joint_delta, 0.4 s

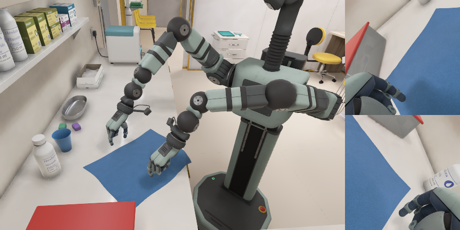R joints 142 20 -9 98 -3 -5 -20, 579 -351 49, 1 -1 -100, 100 -3 1, 32, tips 12 8 105, 13 70 105, 5 37 62, -9 34 56. L joints 115 -16 59 62 52 -4 -16, 582 -127 45, -1 -4 -100, -98 20 1, 33, tips 13 -8 104, 12 -71 105, 5 -36 62, -9 -34 56. Torso joints 701. Camera 942 208 610, -65 -52 -56, -64 76 4

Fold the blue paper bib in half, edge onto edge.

R495494509526505532513501t500500500i500500500m500500500r500499500 L497501498521525526539500t500500500i500500500m500500501r500499500
